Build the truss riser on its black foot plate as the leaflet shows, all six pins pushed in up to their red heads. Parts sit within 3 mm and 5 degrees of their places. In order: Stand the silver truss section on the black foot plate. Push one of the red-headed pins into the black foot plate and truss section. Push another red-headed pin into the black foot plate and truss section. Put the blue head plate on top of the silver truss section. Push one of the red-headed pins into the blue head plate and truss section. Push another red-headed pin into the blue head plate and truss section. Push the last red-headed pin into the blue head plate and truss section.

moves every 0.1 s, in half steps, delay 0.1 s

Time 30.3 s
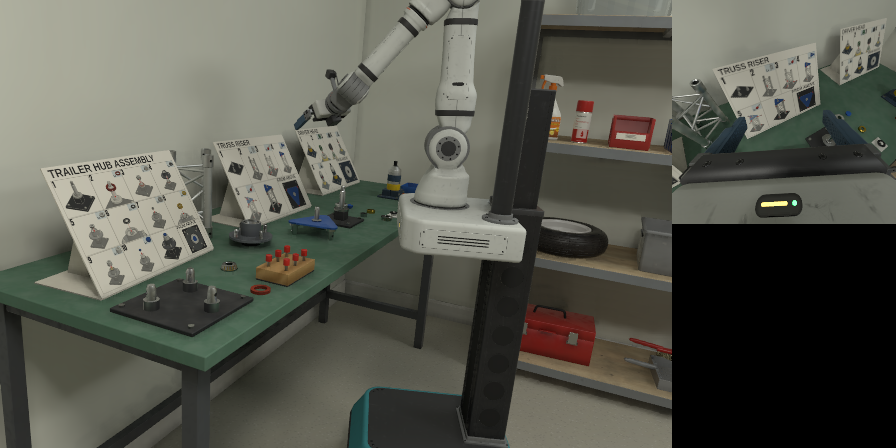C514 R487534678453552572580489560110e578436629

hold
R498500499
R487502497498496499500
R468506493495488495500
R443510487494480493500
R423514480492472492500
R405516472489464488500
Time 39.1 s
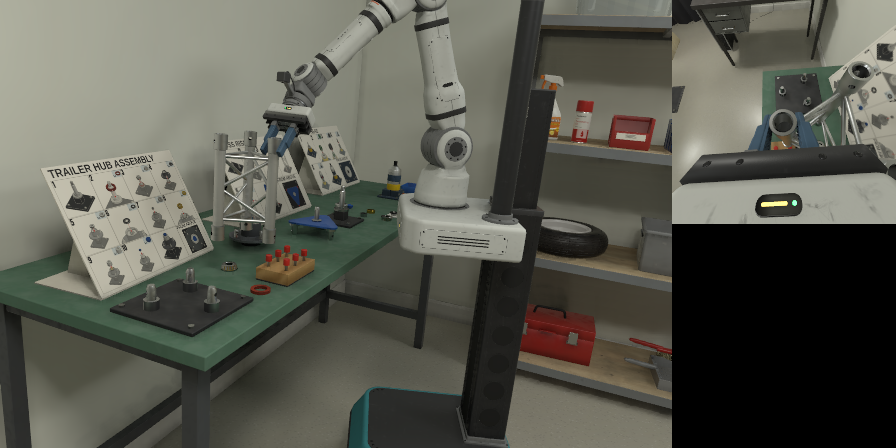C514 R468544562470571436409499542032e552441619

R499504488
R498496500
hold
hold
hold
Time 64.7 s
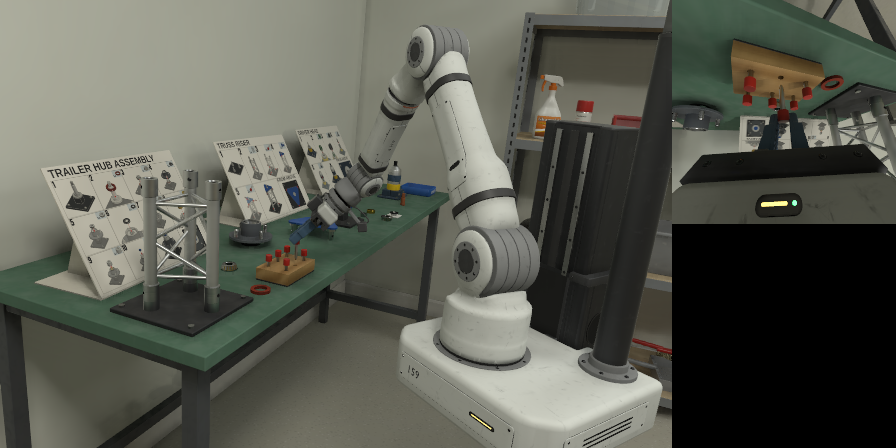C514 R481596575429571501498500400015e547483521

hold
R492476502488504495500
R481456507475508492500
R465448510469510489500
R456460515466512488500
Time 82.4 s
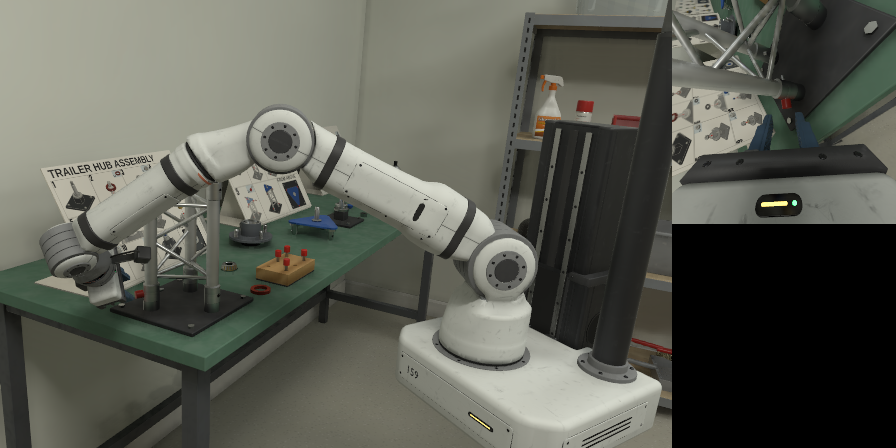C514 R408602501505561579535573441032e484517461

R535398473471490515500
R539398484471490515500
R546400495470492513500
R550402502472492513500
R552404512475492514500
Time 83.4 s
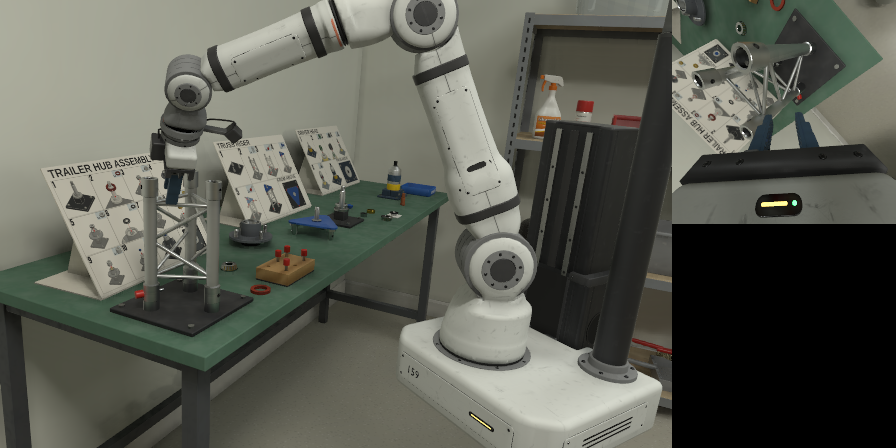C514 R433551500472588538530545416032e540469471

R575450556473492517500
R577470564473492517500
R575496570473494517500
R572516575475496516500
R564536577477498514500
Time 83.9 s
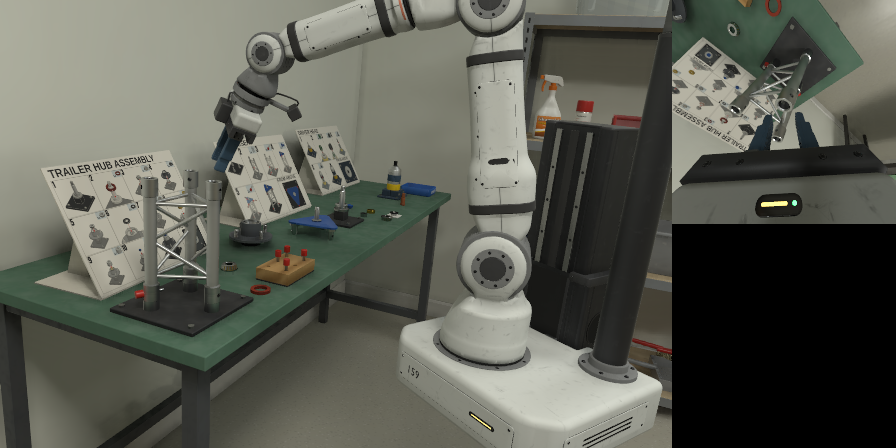C514 R452543516456589514530529409032e561465473

R558548578479500513500
R552560578481500513500
R548566577482500513500
R545570574485500514500
R540574573485500514500
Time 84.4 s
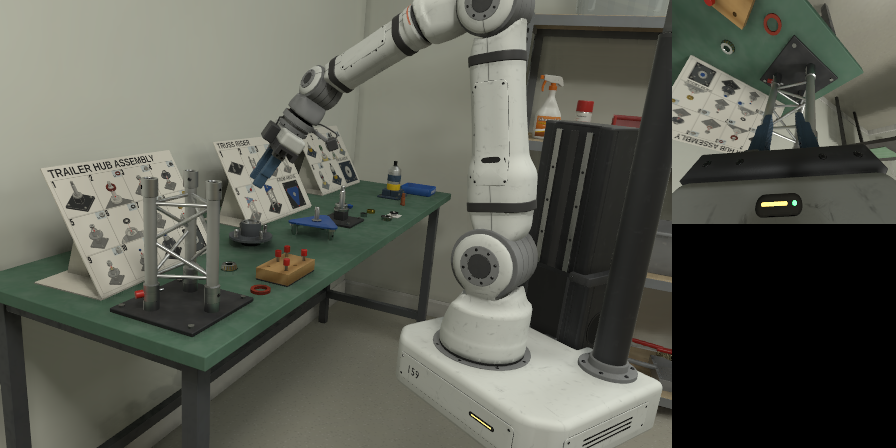C514 R466556535445584498527515405032e558466481

R538578571485500516500
R536580572485500516500
R535582568486502518500
R533582566486502520500
R528584563487500522500
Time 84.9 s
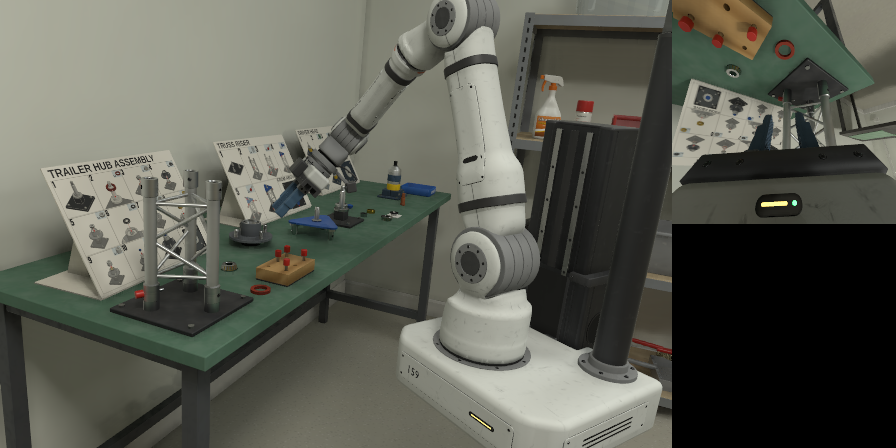C514 R475576553433573487525506403032e551473504

R525584560487500524500
R518576547489502521500
R512560534490502519500
R506534517495502512500
R502514508
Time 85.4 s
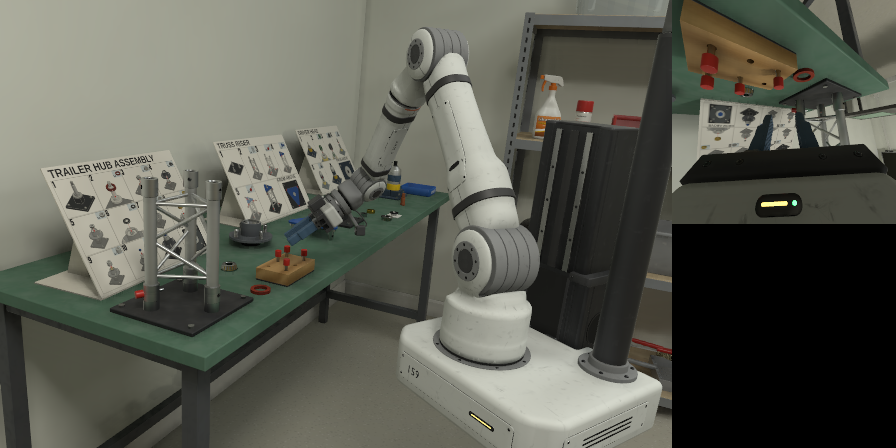C514 R480595565421558480524500403032e548486526

R500500500
hold
R498502500
R489516497
R480530493
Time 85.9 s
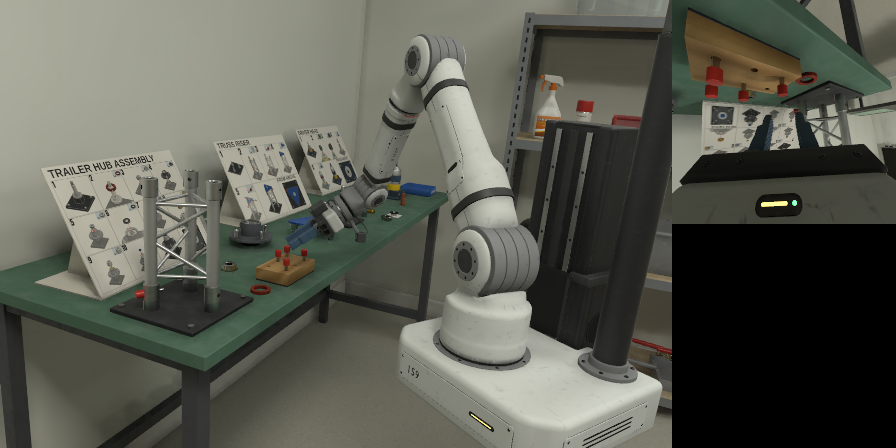C514 R480596566421558481523500403032e548486526

R482536494
R491534498
R500532500
R500528500
R500518500
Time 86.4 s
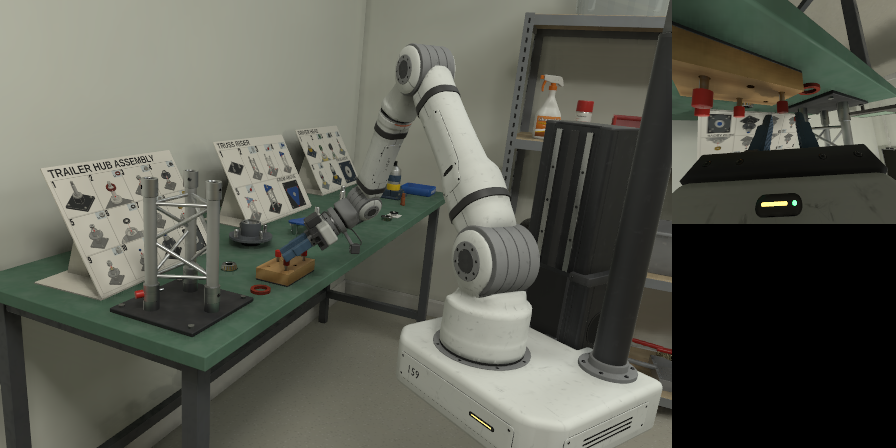C514 R477604565421558481523500403032e544491530

hold
hold
R500498500500500500468
hold
hold
hold
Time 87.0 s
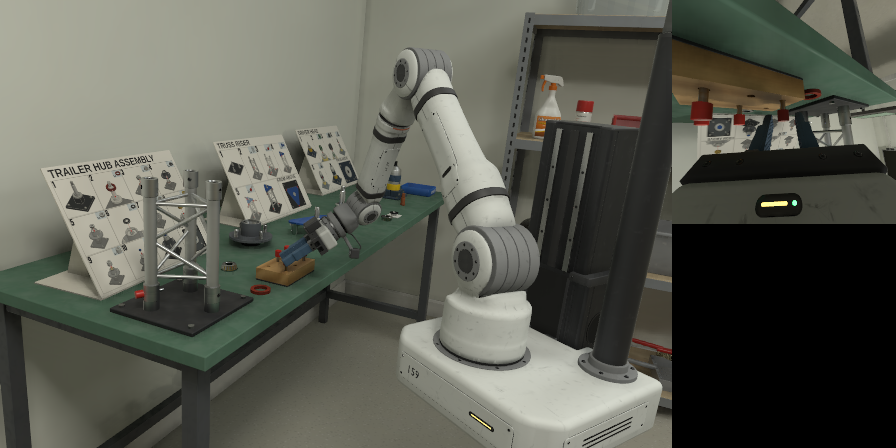C514 R477606565421558481523500403022e543492532

hold
hold
R500498500
R500480500
R500460500
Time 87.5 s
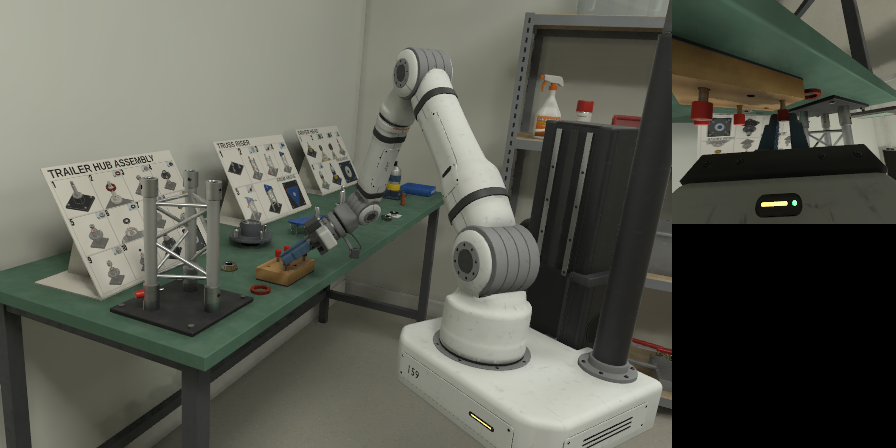C514 R477605565421558481523500403014e544492531

R501448498
R500450498
R500468500
hold
hold
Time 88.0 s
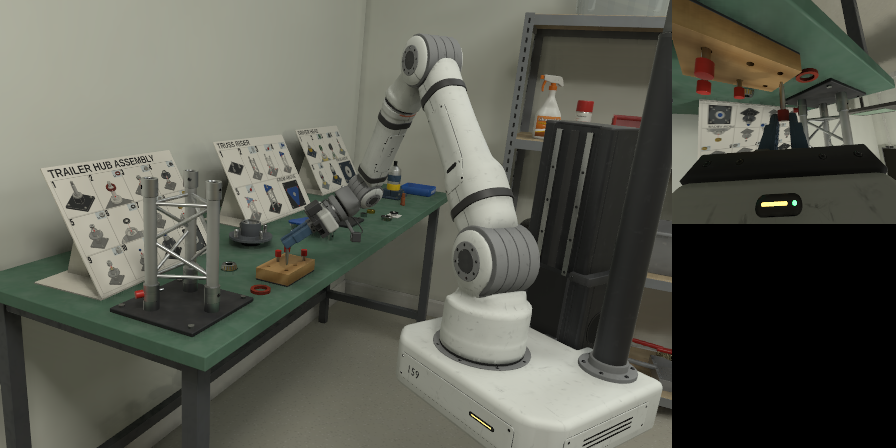C514 R477595565421558481523500403014e546486525

hold
R501482494508486498500
R503466489515472494500
R505458480518464491500
R506464474518464491500
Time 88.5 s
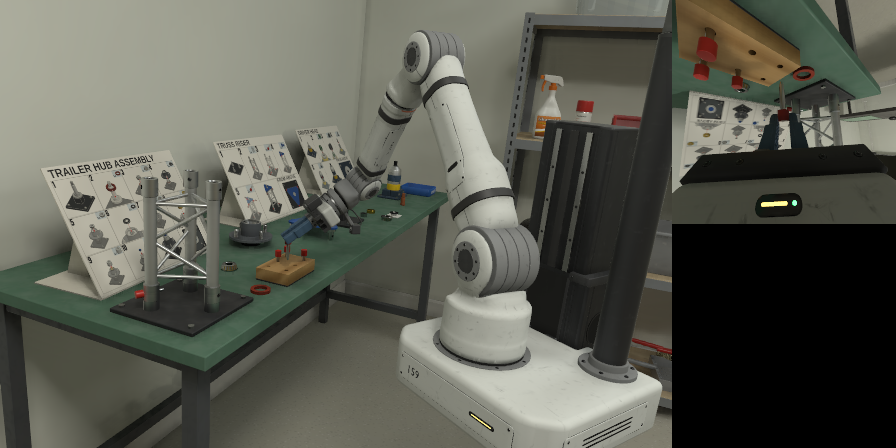C514 R478590563426562474538507408014e547484522

R506472466518464491500
R508478463518466489500
R509484461520466489500
R509490459520466489500
R509494459519466487500
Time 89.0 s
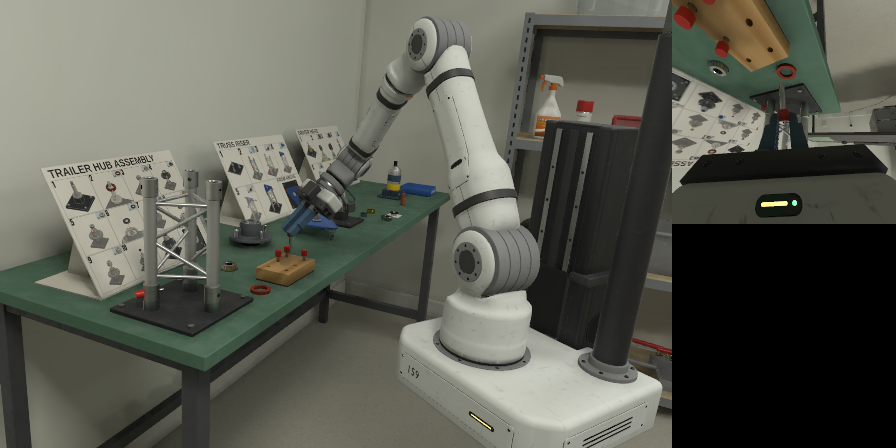C514 R480585553441573465565517426014e547479514

R509498459519468487500
R509500461521468487500
R507502461522468488500
R505504462522468488500
R507508461521470487500
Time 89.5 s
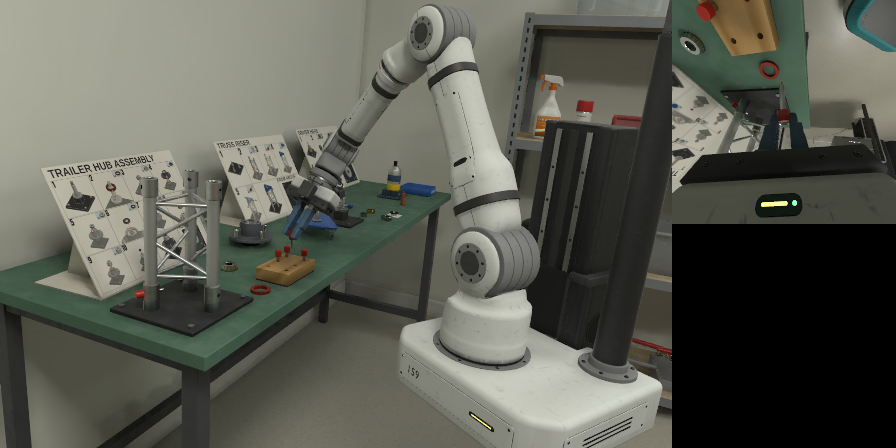C514 R482585543460585466585520451014e546475505

R508508463523470486500
R506508466526470488500
R504510466526470488500
R504512466526472488500
R504512466526472489500
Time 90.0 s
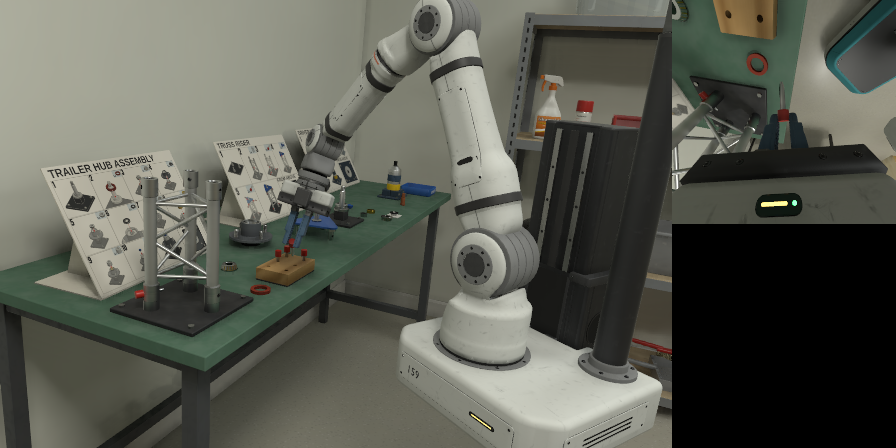C514 R483588534478595477596517480014e545472496

R503512468527472491500
R503512468527472491500
R501514469527472491500
R499514469527472493500
R499514469527472493500
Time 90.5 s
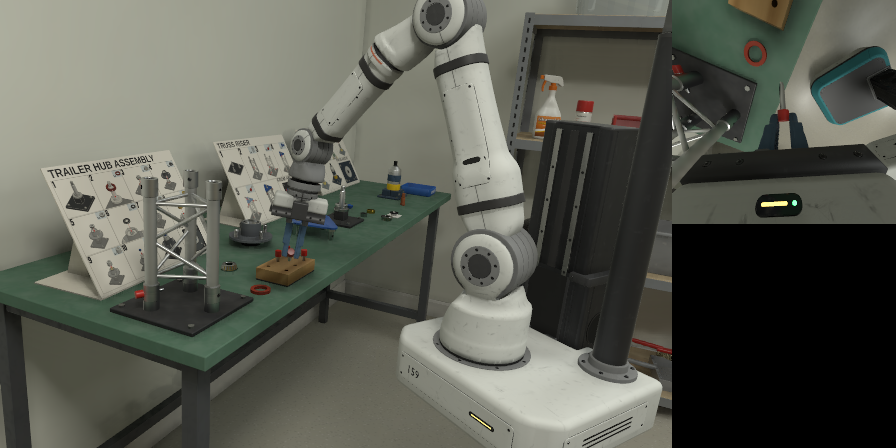C514 R484591527488599495599512505014e545470489

R499514469527472493500
R497516470528472495500
R494516468528470497500
R492516469528470497500
R492518469526470498500
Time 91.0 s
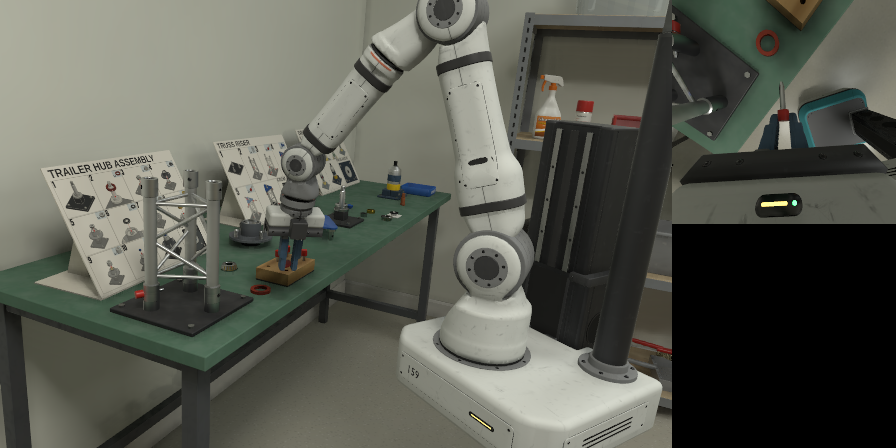C514 R483595519490598519594502535014e545469481

R491518471526470498500
R489520472527470500500
R487520470525468500500
R487522470525468500500
R483520471525468500500
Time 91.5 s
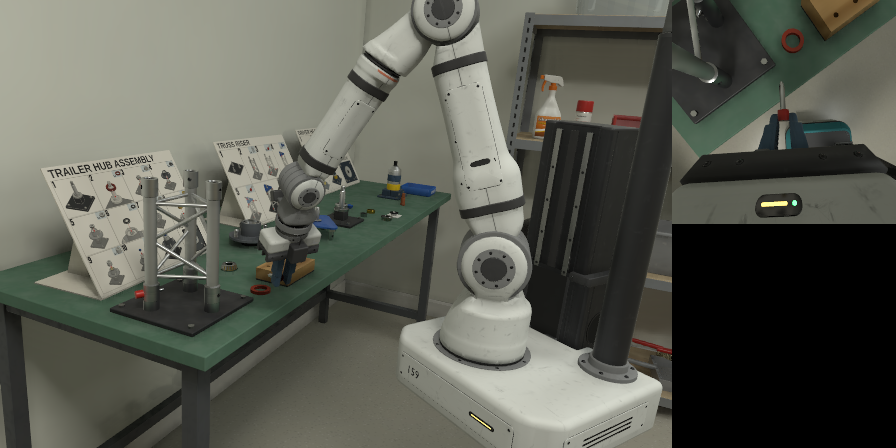C514 R480600511484591537580491559014e540470476

R479522472523466501500
R477524473523466501500
R474526478521466501500
R468526479520466499500
R462524487520464499500
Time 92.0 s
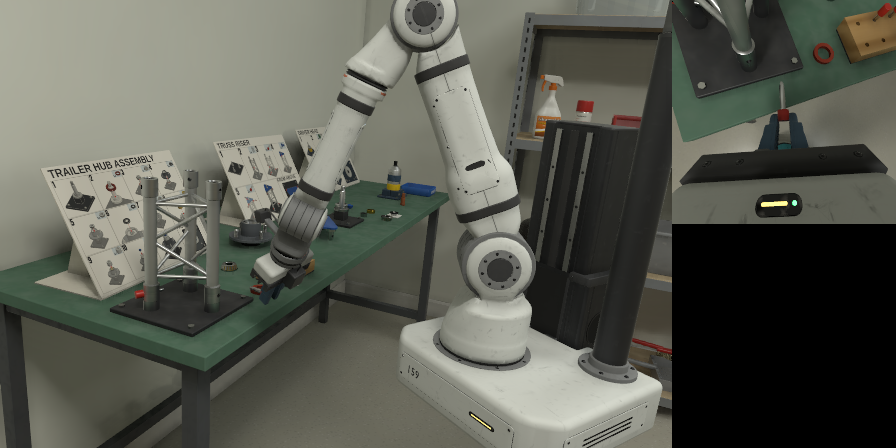C514 R475606505472584547562479575014e533472473

R455522494520466499500
R454516505516470498500
R458512512512476499500
R474504511508486500500
hold
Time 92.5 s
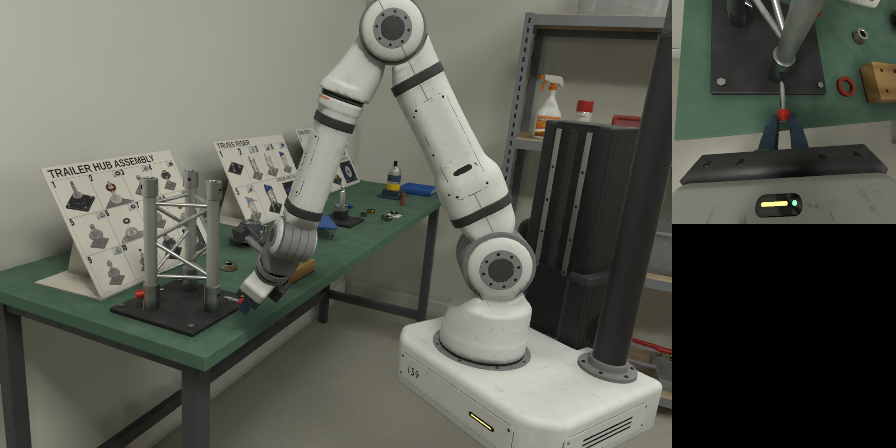C514 R464611506460577550541466585014e520479473

hold
R502500500
hold
R501500506500498498500
R498500511500496498500
R493500512
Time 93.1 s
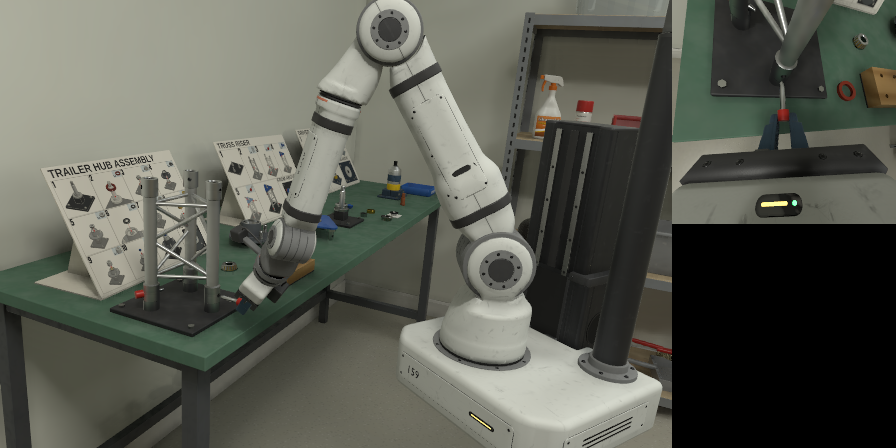C514 R464611506460577549539466585014e520478474

R486500510
R484500510
R484500510
R489500505
R494500501
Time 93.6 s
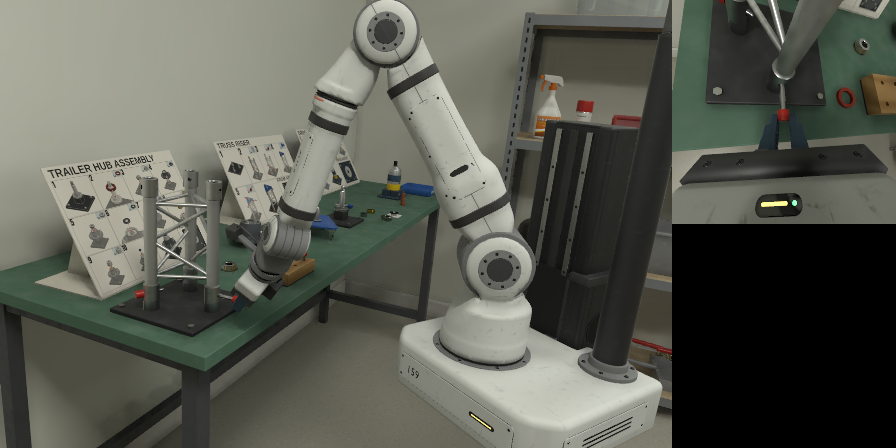C514 R461611509460577549539466586014e519479475

hold
hold
R487500505
R476500512
R469500516
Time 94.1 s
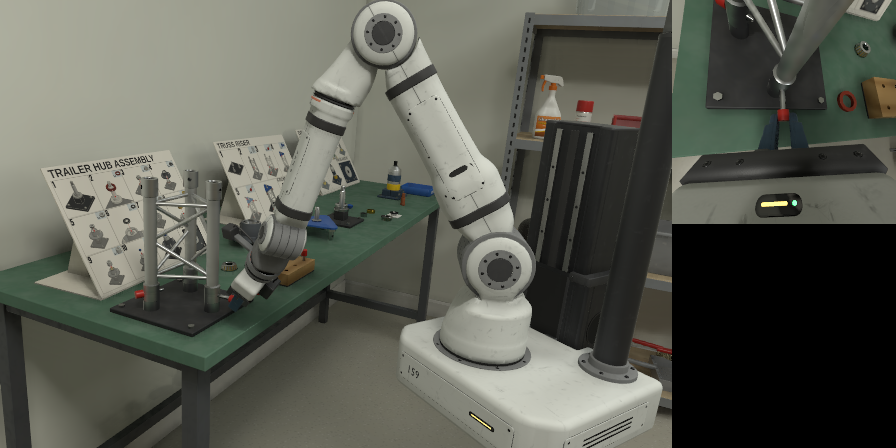C514 R458611510460577549539466586014e518480476

R471498515
R476498512
R483500508
R493500504
R497500503500500500515
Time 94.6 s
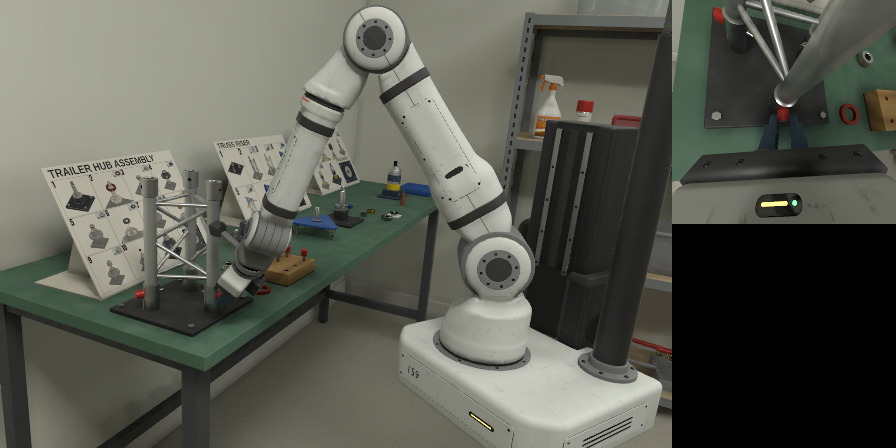C514 R453611512460578549539466586014e516482477

R499500502500500500512
hold
R498500500
R503496497500500500524
R519486485
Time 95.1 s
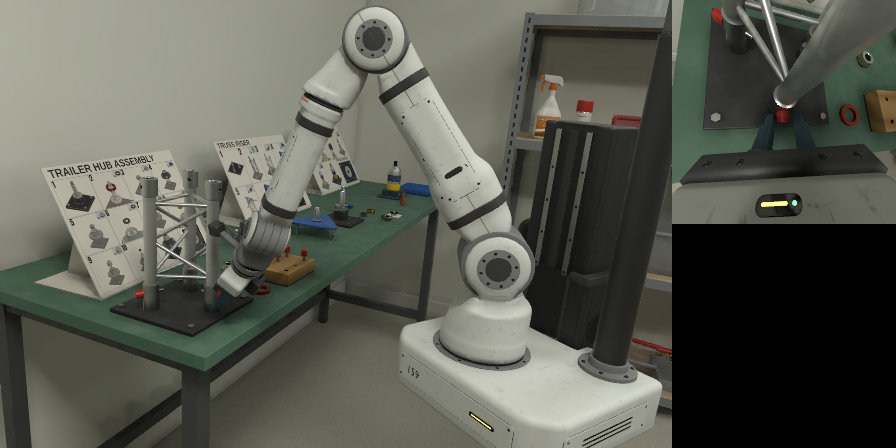C514 R453611512460578549539466586026e516482477

R541474474500502500500
R566458467498510499500
R584446473498518499500
R589436501496524499500
R588432532496526499500
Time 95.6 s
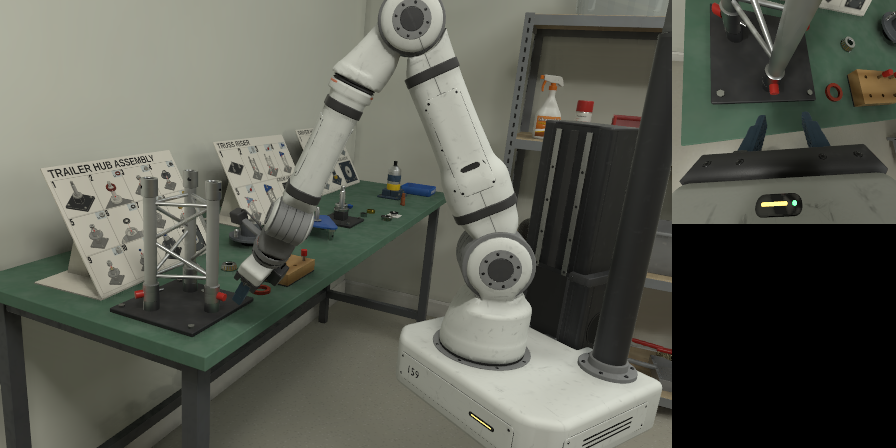C514 R469600507466578552547467582050e533472472

R575436564496526499500
R564442585496526499500
R549448599496528501500
R539454608497528503500
R534460613497528503500
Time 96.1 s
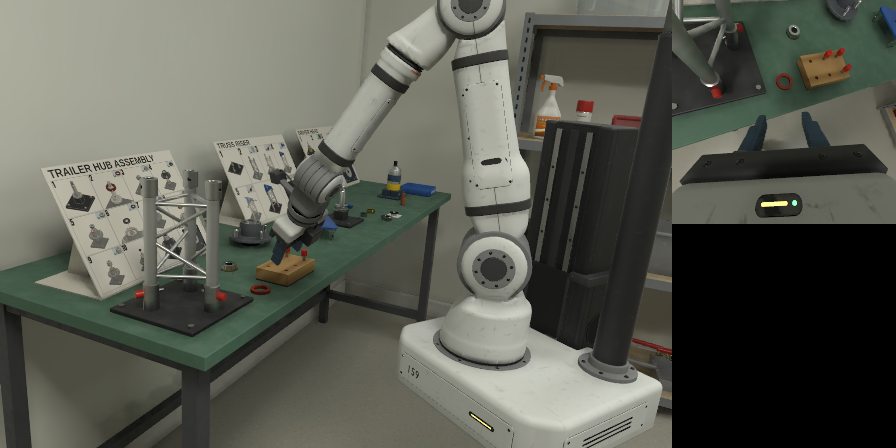C514 R483587525476580554563471572050e551467475

R528464617497526505500
R524468618498526507500
R521472620498524509500
R517476621498524511500
R515476622500524510500
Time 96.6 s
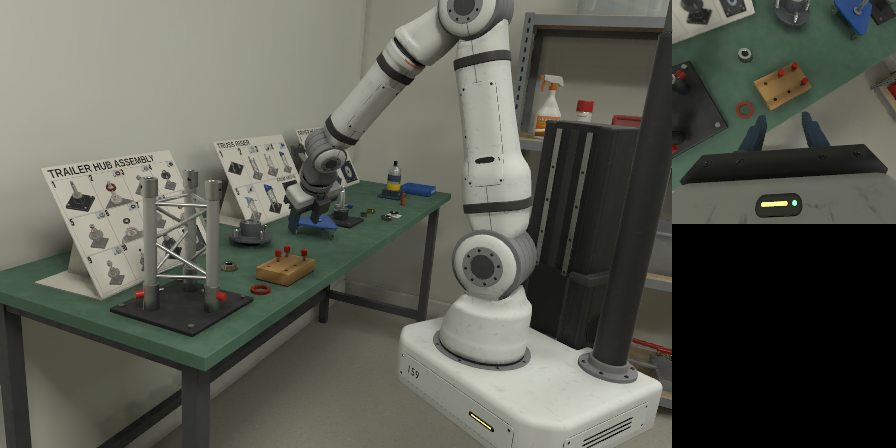C514 R489579554483581556579477557050e554467481

R515478622503522512500
R514480624503522514500
R512484625504520516500
R510486625506520515500
R508488626508520515500
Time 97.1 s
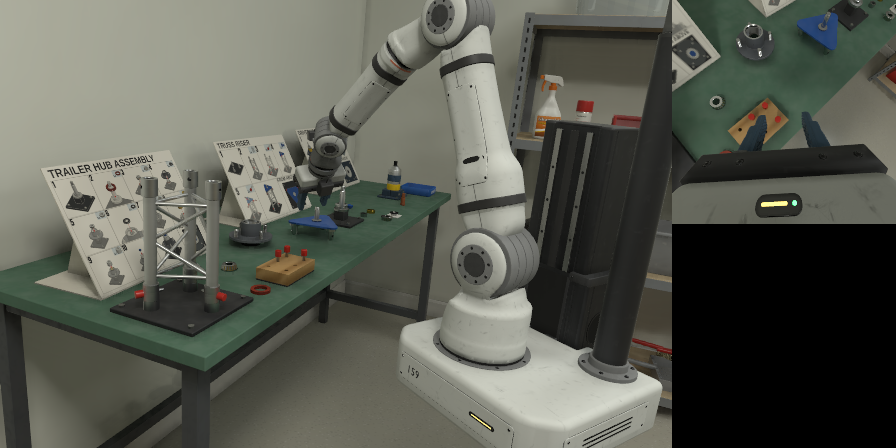C514 R492574588485578560591488539050e549471496

R508488626508518515500
R508492626508518515500
R508494626508516515500
R506500626508514515500
R506502626509512510500
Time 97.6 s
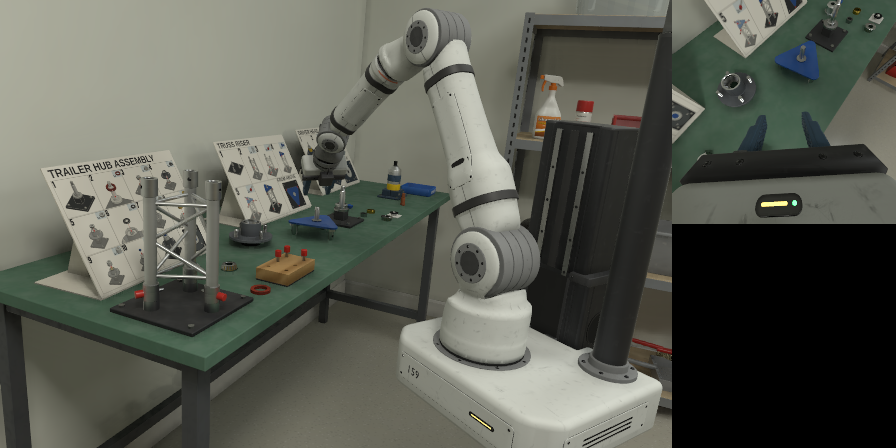C514 R494573615485574566596497526050e545477509

R507506624506508507500
R505510622
R505518622
R505526622
R504536618
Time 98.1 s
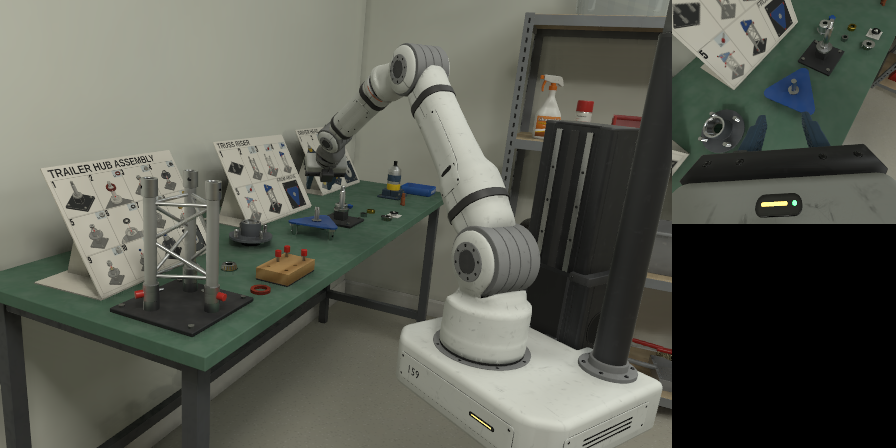C514 R495576646485571568598500521050e541491529

R502546609
R501554588502500500500
R499554562
R500536533
hold
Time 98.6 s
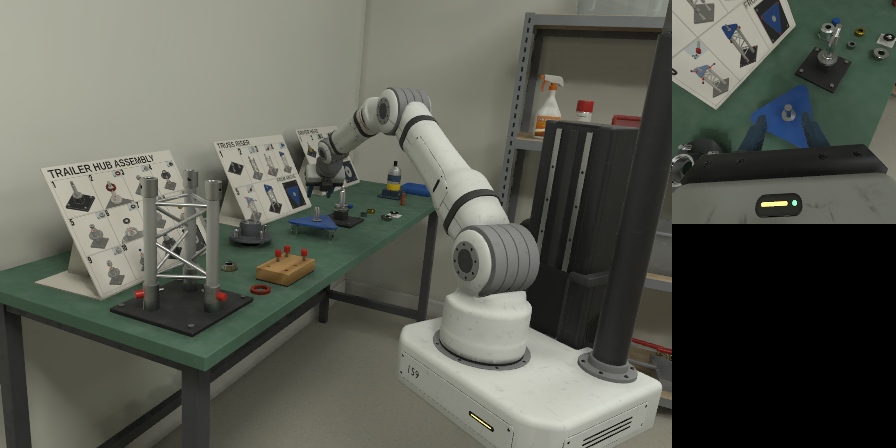C514 R494588668485571569598500521050e537513547

hold
hold
R504524507
R505548513
R504560524
